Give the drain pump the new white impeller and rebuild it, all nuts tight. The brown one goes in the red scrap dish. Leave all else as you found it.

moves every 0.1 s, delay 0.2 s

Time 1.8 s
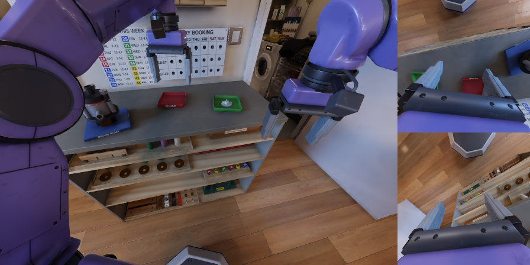C542 R553556309500600500402500518094e605522247 L479541360500600500402500518094e451515286 E510542

hold
R500499500 L500499500
R500495500e500496500 L500495500e500496500
R500490500e500490500 L500490500e500490500
R500485500e500484500 L500485500e500483499
R500480499e500479500 L500480499e500479499
R500475500e500476500 L500475500e500477501
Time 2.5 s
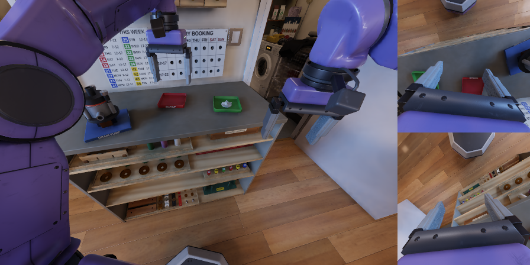C542 R553556309500600500402500518094e605522247 L479541359500600500402500518094e451516286 E510542

R500470500e498473500 L500470500e501476502
R500469500e498472500 L500469500e501476503
R500471500e499473500 L500471500e501475501
R500472500e499473500 L500472500e500475501
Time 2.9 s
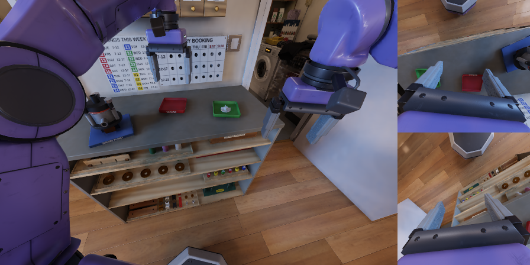C542 R553555310500600500402500518094e605523247 L479540359500600500402500518094e451517286 E510542

R500473500e500474500 L500473500e500474501
R500473500e500474500 L500473500e500474501
R500475500e501474500 L500475500e500473499
R500475500e500474500 L500474500e500473499
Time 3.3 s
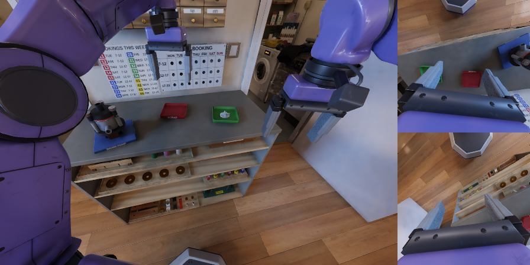C542 R553554310500600500402500518094e604522247 L479539359500600500402500518094e451517287 E510542

R500474500e500473500 L500474500e500474500
R500474499e500474500 L500474500e500474500
R500473499e500474500 L500474500e500474500
R499474500e500474500 L500474500e500473499
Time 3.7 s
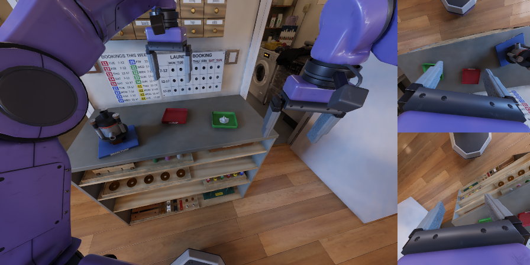C542 R553554310500600500402500518094e604522247 L479540360500600500402500518094e451517287 E510542

R500473500e500473500 L500473500e500473500
R500473500e500473500 L500473500e500473500
R500473500e500473500 L500473500e500474500
R500473500e500474500 L500473500e500474500
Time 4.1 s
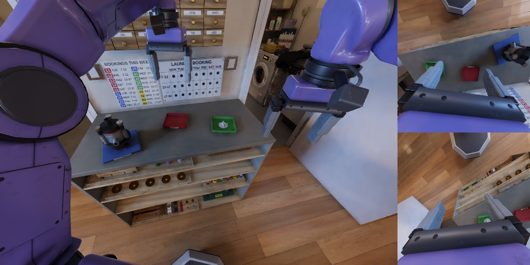C542 R553554310500600500402500518094e604522247 L479540360500600500402500518094e451517287 E510542

R500474500e500474500 L500473500e500474500
R500474500e500474500 L500474500e500473499
R500474500e500474500 L500474500e500473499
R500474500e500474500 L500474499e500473499
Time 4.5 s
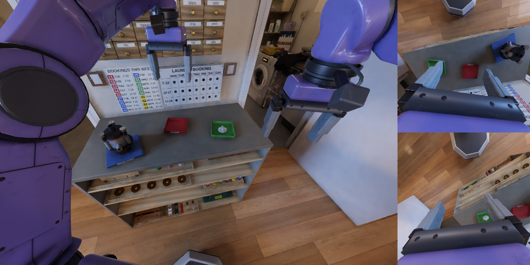C542 R553554309500600500402500518094e605522246 L479539360500600500402500518094e451517287 E510542

R500475500e500474500 L500474499e499474500
R500475500e500475500 L500475500e499474500
R500474499e500474500 L499475500e500474500
R499475500e501475500 L500476500e500474499
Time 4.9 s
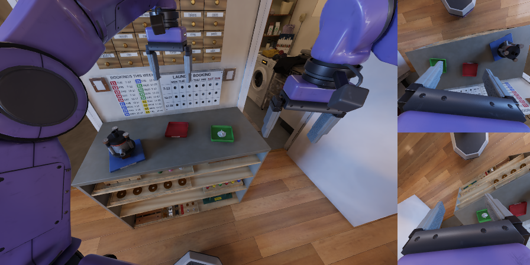C542 R553554310500600500402500518094e605522247 L479540359500600500402500518094e451517287 E510542

R500479500e502476500 L500478500e499473498
R500484500e502480501 L500483500e499476497
R500489500e502486500 L500489500e499483498
hold
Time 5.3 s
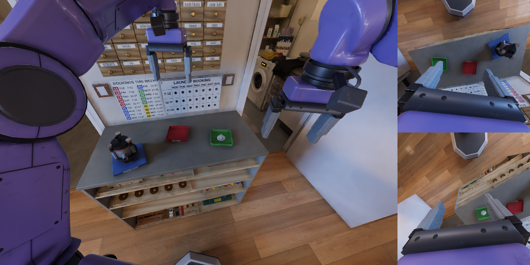C542 R553555310500600500402500518094e605522247 L479540359500600500402500518094e451517287 E510542

hold
hold
B500500501
B501500506
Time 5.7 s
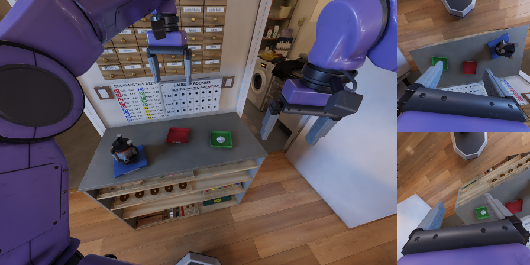C542 R553556310500600500402500518094e605522247 L479541359500600500402500518094e451515286 E510542

B503500515
B506500527
L498500501 B509500538
R498500502 L497501502 B511500548
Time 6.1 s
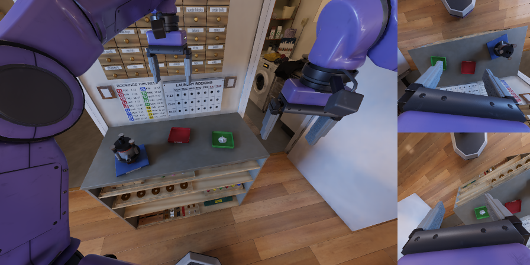C542 R553556310500600500402500518094e605522246 L479541360500600500402500518094e451515287 E510542

B512501557
B514501565
L498499499 B516501572
B518501577
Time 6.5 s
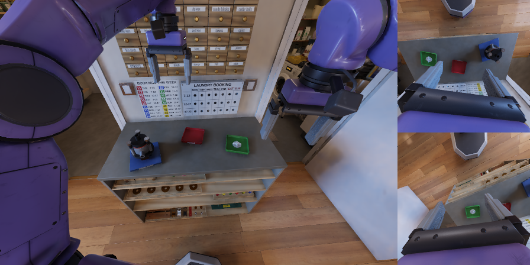C542 R553556310500600500402500518094e605522243 L479541359500600500402500518094e452515286 E510542

R499500501 B518501583
B519502586
B519502588
L498499499 B520502588
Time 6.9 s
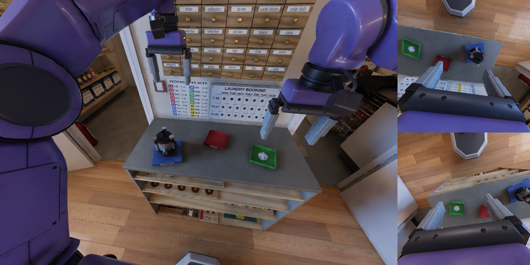C542 R553556310500600500402500518094e605522243 L479541359500600500402500518094e452515286 E510542

B519502587
B519502585
B518502581
B517501575
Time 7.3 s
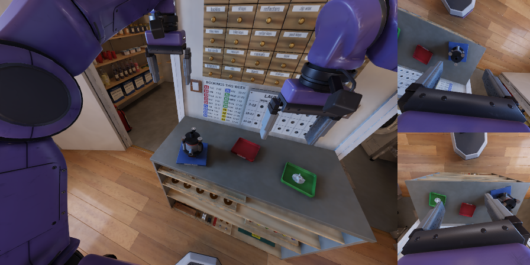C542 R553556310500600500402500518094e605522243 L479541359500600500402500518094e452515286 E510542

B515501569
B514501562
B512501555
L501499499 B510501545
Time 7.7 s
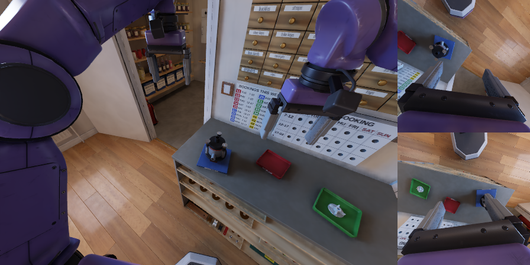C542 R553556310500600500402500518094e605522243 L479541359500600500402500518094e452515286 E510542

B507501534
B505501523
R502500498 L502500499 B503501512
L503500499
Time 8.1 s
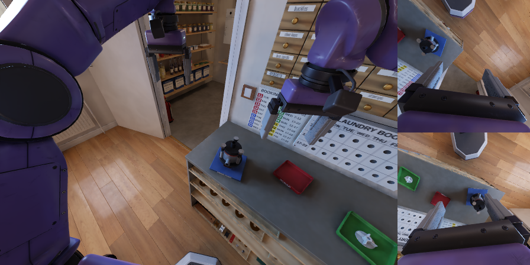C542 R553556310500600500402500518094e605521245 L479541359500600500402500518094e451515286 E510542

L502500499
hold
hold
hold
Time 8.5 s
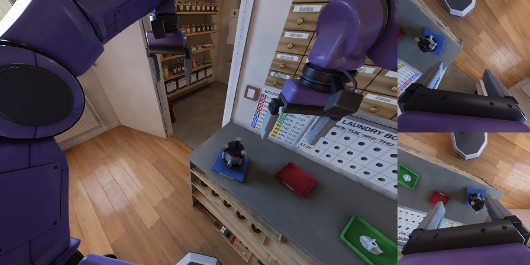C542 R553556310500600500402500518094e605522247 L479541360500600500402500518094e451515286 E510542

B500500500 E497500
E480503
E450508
E414514
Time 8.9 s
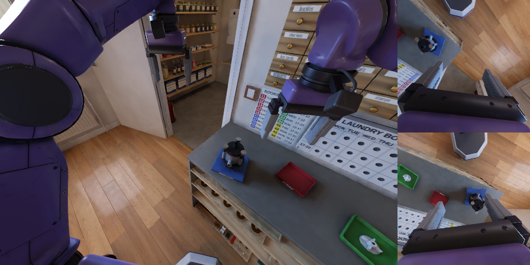C542 R553556310500600500402500517094e605522247 L479541359500600500402500517094e451515286 E510542

E383519
E365522
E363523
E378520
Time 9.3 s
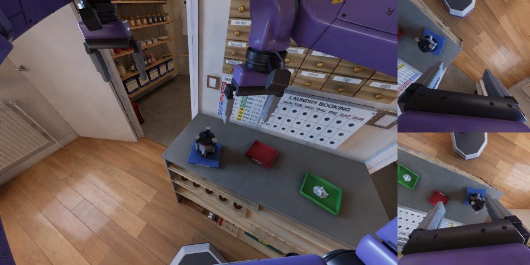C545 R525555323500600500401500485094e594521281 L438540346500600500401500484094e436514267 E491545

E408515
hold
hold
L500500500
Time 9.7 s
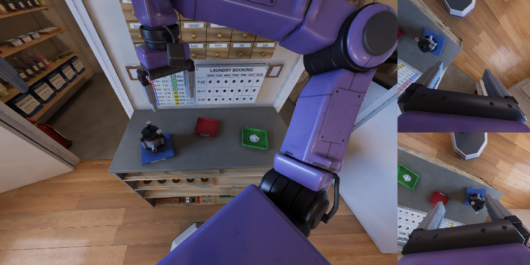C550 R480554326500600500419500441094e561519320 L393539306500600500420500441094e426513235 E463550

hold
hold
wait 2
R498500502500524500460e496505507
R495500503500549500460
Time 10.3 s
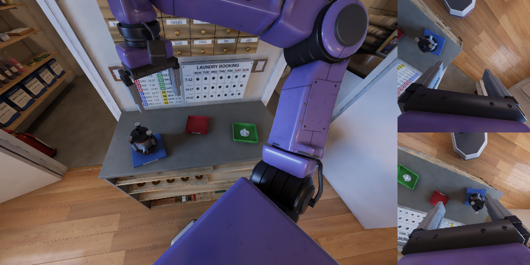C551 R475554324500600500423500436094e556519324 L389539300500600500423500436094e426513231 E460550

R492503506500568500462
R490507508500572500500
R488512510500572500500
R486516511500573500500
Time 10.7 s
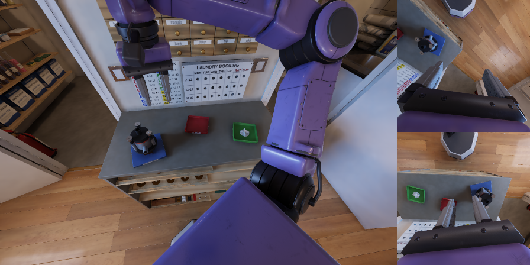C551 R473554325500600500403500476038e554520325 L389539300500600500423500436094e426513231 E460550

R484520513500573500500
R482522514500573500500
R481525515501572500500
R481527515501572500500
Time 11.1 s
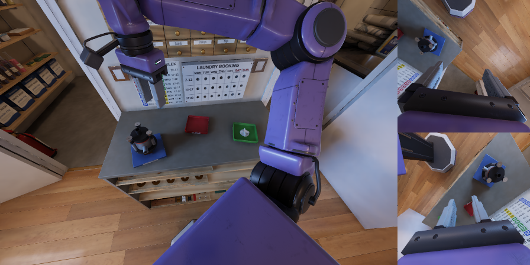C551 R469559329500600500419500559038e551521327 L389539300500600500423500436094e427513231 E460550

R481528515501572501500
R481528515501573501500e484506505
R481528515501573501500e483505504
R481529515500573500500e482506504
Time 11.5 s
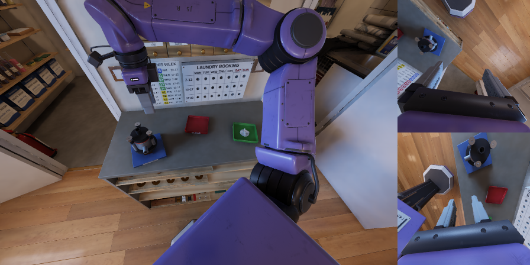C551 R462568334501600500493500600038e545523329 L389539300500600500423500436094e427513231 E460550

R481529515500573500500e482508506
R481530514500572500500e482509506
R482530514501572500500
R483530514501572500500
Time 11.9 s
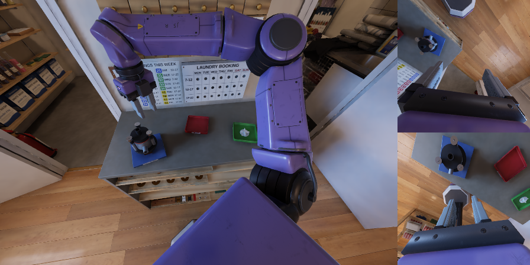C551 R455578340501600500572500569038e538526331 L389539300500600500423500436094e427513231 E460550

R483530514501573501500
R483530513501573501500
R485529511500573501500
R487528510500573500500
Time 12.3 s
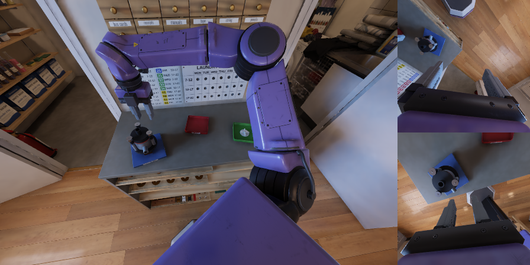C551 R449589345501600500599499489038e532529333 L389539300500600500423500436094e427513231 E460550

R490525508500572500500
R491522507500572500500
R494518504500572500500
R496515503500569500500
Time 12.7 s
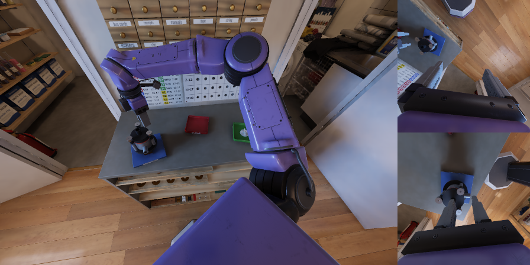C551 R444599349500600500555499417038e526533334 L389539300500600500423500436094e427513231 E460550

R499510502501549500500
hold
hold
R500499499500501500500
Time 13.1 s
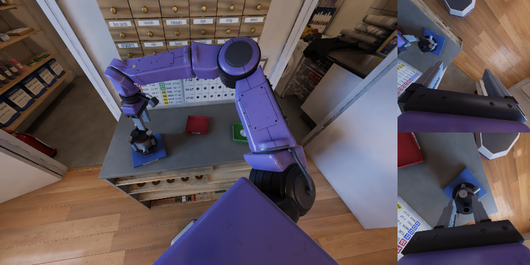C551 R443605350500600500478500402038e524535335 L389539300500600500423500436094e427513231 E460550

hold
hold
R501508500500499500500e500501500
R501518500500498500500e500504502
R502527500500497500500e499508504
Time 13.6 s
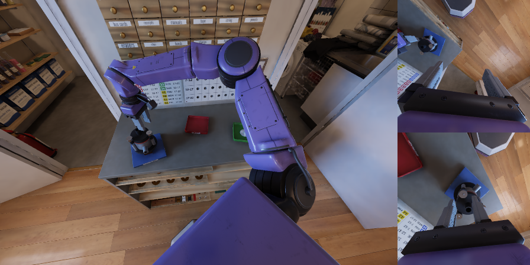C551 R442605350500600500472500404038e524535335 L389539300500600500423500436094e427513231 E460550

R501530500500497500500
R500528500
R500523500
R500516500
